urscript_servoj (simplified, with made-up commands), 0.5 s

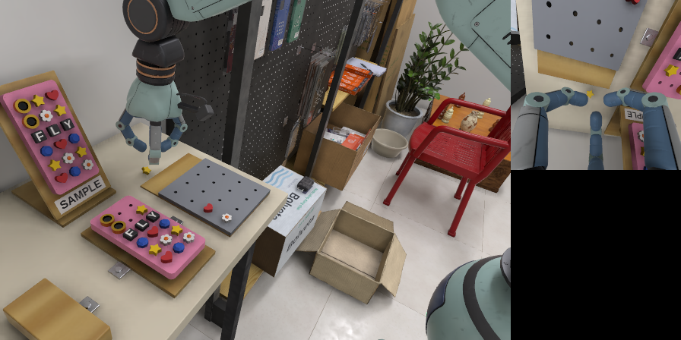R joints -25 47 68 -1 56 -67, 560 279 62, 2 6 -100, -5 100 6, 26, tips 0 -21 133, 18 11 133, -18 11 133. Torso joints 277. Base. Camera 71 549 464, 52 -60 -60, -67 -73 15
servoj([-0.4351, 0.8171, 1.1863, -0.0158, 0.9756, -1.1777])
rq_move(209)
set_thumb([0.000, -0.021, 0.133])
set_index([0.018, 0.011, 0.133])
set_middle([-0.018, 0.011, 0.133])
set_torso([0.277])
set_base([0.000, 0.000, 0.0000])

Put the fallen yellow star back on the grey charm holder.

servoj([-0.4239, 0.7958, 1.2808, -0.0053, 0.8035, -1.2444])
rq_move(208)
set_thumb([0.000, -0.021, 0.132])
